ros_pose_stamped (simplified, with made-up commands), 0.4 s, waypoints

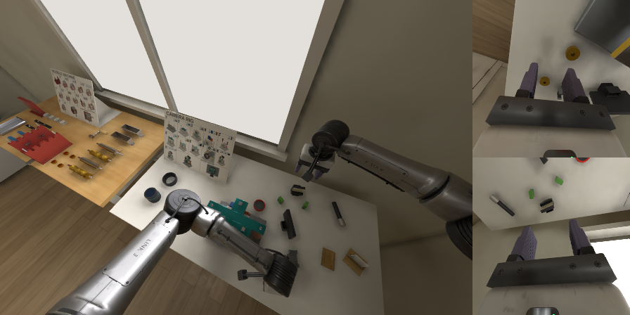R 580 -199 290, -1 0 -100, 27 96 0, 58. L 256 -105 80, 0 0 -100, 100 -1 0, 44. Base. Camera 233 11 780, 59 9 -80, 16 -99 0
right_pose: {position: {x: 0.5798, y: -0.1986, z: 0.2900}, orientation: {x: -0.135, y: -0.991, z: 0.000, w: 0.005}}
right_gripper: {position: 0.0585}
left_pose: {position: {x: 0.2557, y: -0.1050, z: 0.0799}, orientation: {x: -0.710, y: -0.704, z: 0.000, w: 0.000}}
left_gripper: {position: 0.0444}
base: {forward: 0.0000, left: 0.0000, turn_left: 0.000}

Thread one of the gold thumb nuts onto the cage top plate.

right_pose: {position: {x: 0.5808, y: -0.2000, z: 0.2900}, orientation: {x: -0.136, y: -0.991, z: -0.001, w: 0.000}}
left_pose: {position: {x: 0.2507, y: -0.1834, z: 0.0609}, orientation: {x: -0.710, y: -0.704, z: 0.000, w: -0.002}}
base: {forward: -0.0004, left: 0.0002, turn_left: 0.000}
